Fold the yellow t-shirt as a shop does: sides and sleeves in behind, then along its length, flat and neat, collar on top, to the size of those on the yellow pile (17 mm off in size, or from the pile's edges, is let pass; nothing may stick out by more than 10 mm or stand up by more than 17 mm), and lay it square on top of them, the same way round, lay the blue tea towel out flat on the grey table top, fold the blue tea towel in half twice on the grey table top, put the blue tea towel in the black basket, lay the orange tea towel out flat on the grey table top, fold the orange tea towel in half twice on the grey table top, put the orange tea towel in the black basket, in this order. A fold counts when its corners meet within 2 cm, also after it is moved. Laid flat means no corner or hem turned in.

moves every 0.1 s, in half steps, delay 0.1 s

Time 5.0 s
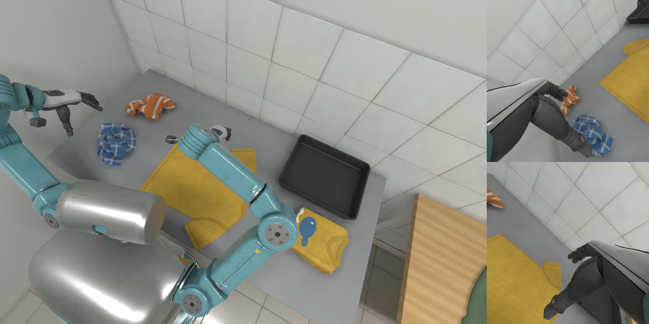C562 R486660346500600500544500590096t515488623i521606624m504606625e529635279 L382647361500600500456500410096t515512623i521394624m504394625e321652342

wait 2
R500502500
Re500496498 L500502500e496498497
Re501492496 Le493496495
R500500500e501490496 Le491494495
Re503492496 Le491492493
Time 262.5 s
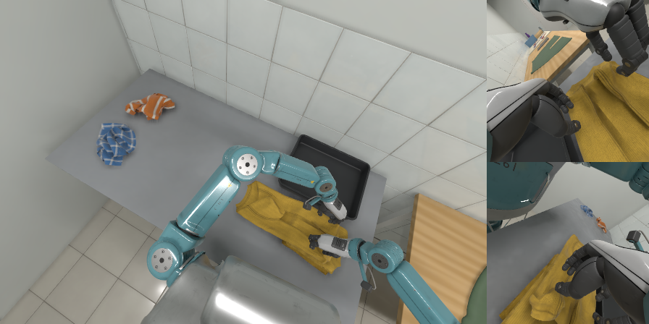C562 R579701274500600500413500549027t515526625i521568625m504567625e631649200 L593706304499600499413500549027t515474624i521432625m504432626e506634320

R492536503 L500516500
R493532503e499506508 L500514500
R496522501 L500510500
R498512502
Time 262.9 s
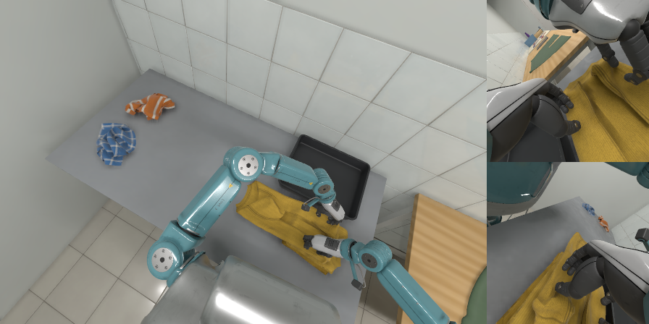C562 R577708275500600500413500549027t515526625i521568625m504567625e631651202 L593710304499600499413500549027t515474624i521432625m504432626e507635321

R500506500 L500502500
hold
hold
hold
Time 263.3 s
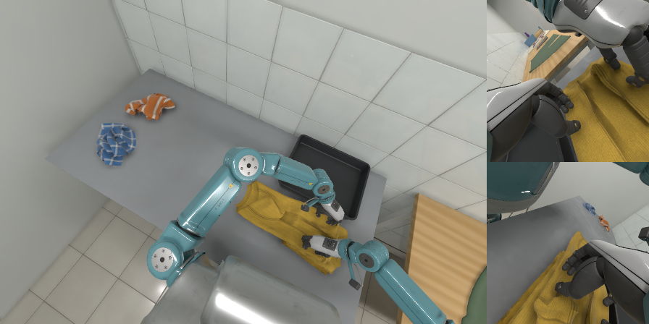C562 R576711275500600500413500549027t515526625i521568625m504567625e631652203 L593711304499600499413500549027t515474624i521432625m504432626e507636321

hold
R500502500 L500502500
R500506500 L500504500
R500506500 L500506500
R500506500 L500506500
R500506500 L500506500
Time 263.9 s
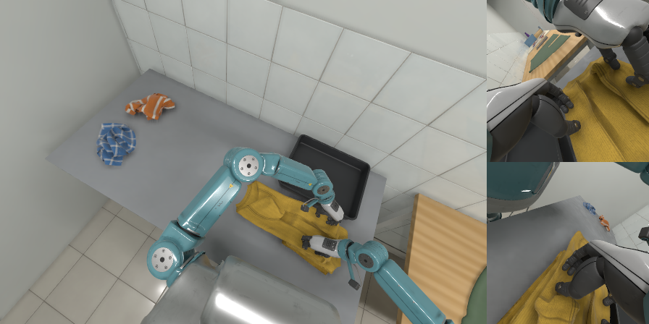C562 R576712275500600500413500549027t515526625i521568625m504567625e631652203 L593712304500600499413500549027t515474624i521432625m504432626e507636321

hold
R500504500 L500502500
L500502500
hold
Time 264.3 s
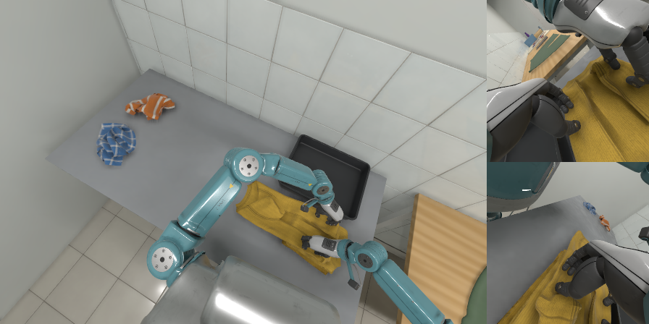C562 R576712275500600500413500549027t515526625i521568625m504567625e631653203 L593712304500600499413500549027t515474624i521432625m504432626e507637321

hold
Lm499500499
hold
Rt501502500 Lm499501499
R498502500t500507500i500495500m500495500 L500502502t500496500i500504500m500504500
R496504501 L496504501
R493504503i500495500m500495500 L493504503t500496500i500504500
R493504503t500506500i500495500m500495500 L493502505t500496500i500505500m500504500
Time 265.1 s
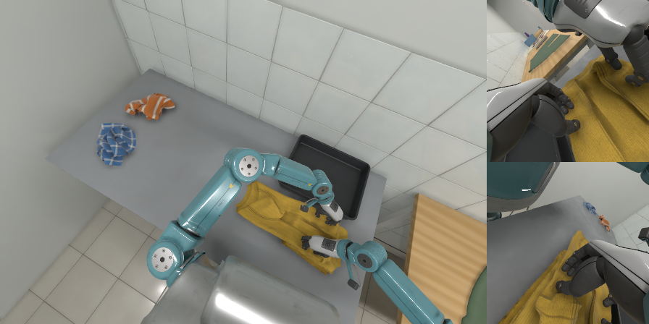C562 R576712275500600500413500549022t515529625i521566625m504565626e631653203 L593713304500600499413500549024t515473624i521434625m504434625e507637321

R495504503t500506500i500495500m500495500 L493504505i500505500m500504500
R493504505t500507499i500495500m500495500 L493504503t500497500i500505500m500504500
R493504505t500508499i500494500m500494500 L493504503t500497501i500506500m500504501
R493506505t500503499i500494500m500494500 L493506505t500497500i500506499m500504500
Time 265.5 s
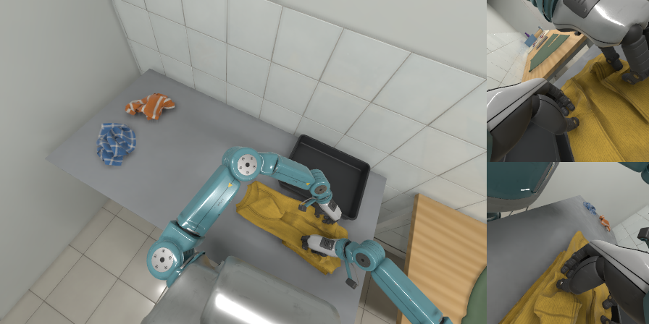C562 R575713276500600500413500549011t515533625i521559626m504559626e630653204 L591713305500600499413500549014t515468624i521438626m504439625e506637322

Ri500494500m500494500 L493506503502502500500t500496500i500507499m500505500
R498504502i500493499m500494499 Lt500495500i500507500m500506500
Rt501503499i500493499m500494499 L498506502500500500500i500506500
Ri500494498m500494499 Lt500495500i500508499m500506500
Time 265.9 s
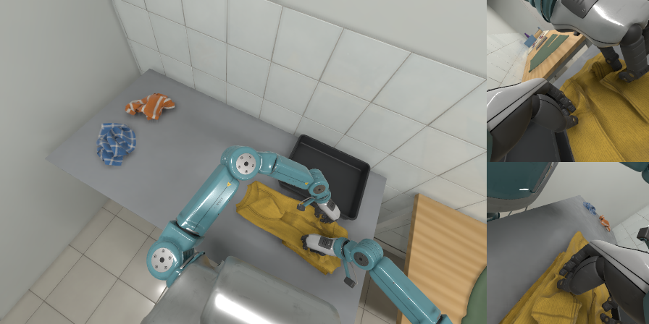C562 R574713276500600500413500549006t514532625i521553626m504553626e630653205 L590713305500600500413500549006t515464624i522443626m504444626e505636322

Rt501505499i500499500m500499500 Lt500494499i500508498m500507499
R500506500t503520494i499490496m500495497 Lt500493500i499504499m501507499
Rt505534486i498482491m501491494 Lt501488497i499509497m501505498
Rt506541479i497476486m501487492 Lt503473489i497519492m501510494
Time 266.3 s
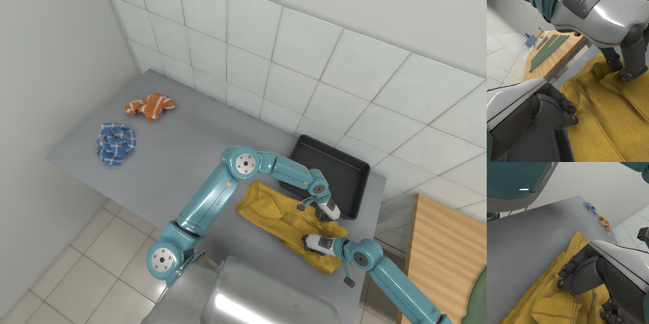C562 R574713276500600501413500549001t514534625i521549625m504550625e630653205 L590713305501600500413501549001t515464626i522447626m503448627e505636322

Lt505460479i496528486m501515491
Lt505458477i495529485m501517491
hold
Ri497476487
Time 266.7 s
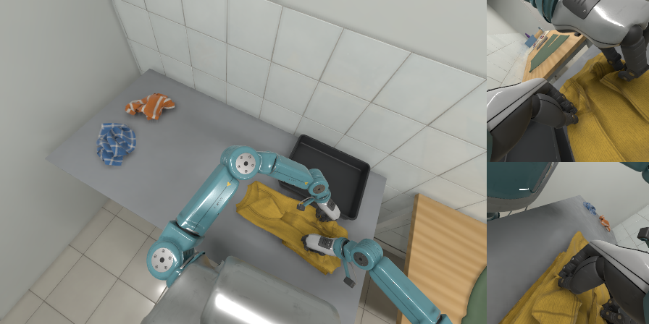C562 R574713276500600501413500549000t514536624i521548625m505550625e630653205 L590713305500600500413501549000t515462626i522449626m505448627e505636322

hold
R500502500498500500500 L500504502500500500500t505457477i496527485
R500496498497500495500 L500498502498500498500
R502490498495500493500m500486492 L500492500497500495500
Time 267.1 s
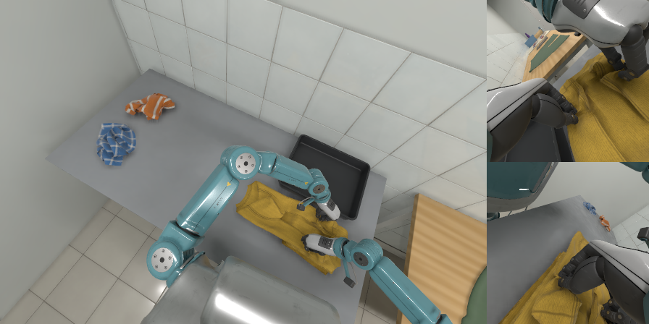C562 R574713276500600501413500549000t514536624i521548625m505550625e630653206 L590713305501600500413501549000t515463626i522450626m506448627e505636322

R502484498495500491500t506539480 L502484500495500491500
R502480498493500491500 L504478499494500489500
R500478498493500491500t506539480i497476486 L502478500494500489500
R502478498493500491500 L502480500495500491500
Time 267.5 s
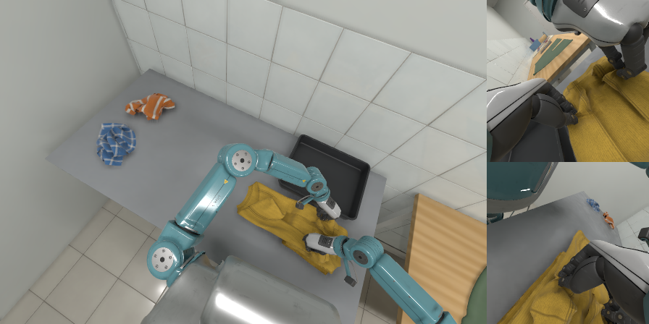C562 R574710276506600496413507549000t514537624i521548625m504548624e629649207 L591710305506600497413507549000t514463626i521451625m506448627e502637324

R502482498495500491500 L502484498495500493500
R502488500i497475486 L502490498497500495500
R500496500498500498500
hold
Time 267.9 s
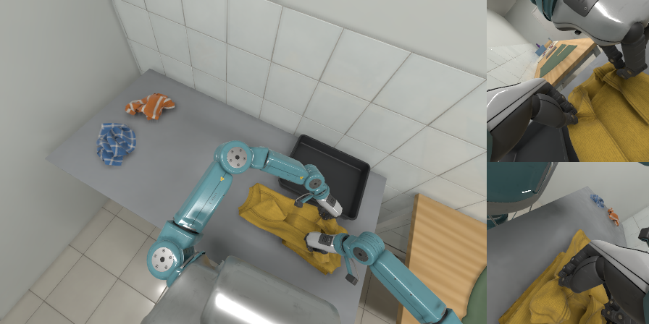C562 R575706275512599493414514548000t514538624i521549625m504548624e628645209 L591706305511599493413513548000t514463626i521451625m506448627e500637326

hold
hold
R500496500500500498500 L500496500498500498500
R502492500499500496500 L502490500497500493500
R502486498495500491500 L502484498495500491500
